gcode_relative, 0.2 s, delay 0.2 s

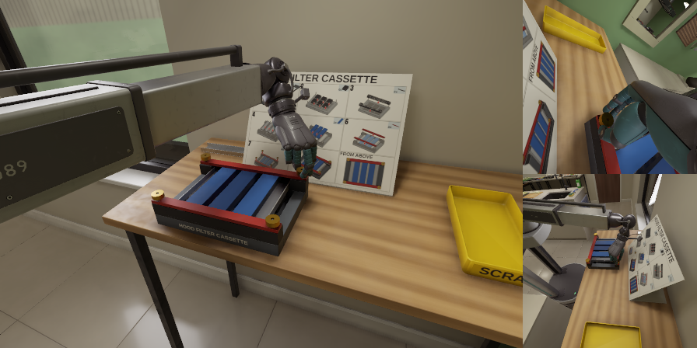R 636 -390 86, 1 -1 -100, -84 -54 0, 23, tips 15 27 122, 24 65 123, 6 65 124, -9 32 79, -18 32 70. Base. Camera 32 -383 425, 85 13 -50, 12 -99 -6

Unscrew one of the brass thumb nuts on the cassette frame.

G91 G1 X-0.8 Y0.0 Z0.2 A0.1 B0.0 C18.5 S6.4
M100 (thumb) 0.1 1.6 -0.3
M100 (index) -0.1 -2.2 -0.1
M100 (middle) 0.0 -2.1 -0.6
M100 (ring) 0.1 -0.5 -1.2
M100 (little) 1.4 -0.3 -1.5
